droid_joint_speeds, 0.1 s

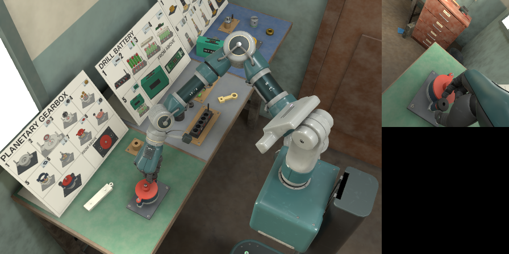R joints 114 29 -125 103 -45 34 133, 476 41 88, 2 0 -100, -3 100 0, 16, tips 15 24 124, 16 65 125, 7 45 63, -10 43 56, -22 42 51. Torso joints 668. Base. Camera 39 548 1265, 29 -51 -81, -88 -47 -2

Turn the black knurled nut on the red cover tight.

[-0.52, -0.32, 0.63, -0.83, 0.23, 1.60, -1.85, 0.80, 0.000, 0.000, 0.000, 0.000, 0.009, 0.000, 0.000, 0.000, 0.011, 0.001, -0.012, 0.013, 0.000, 0.000, 0.000, 0.001, 0.000, 0.000, 0.00]
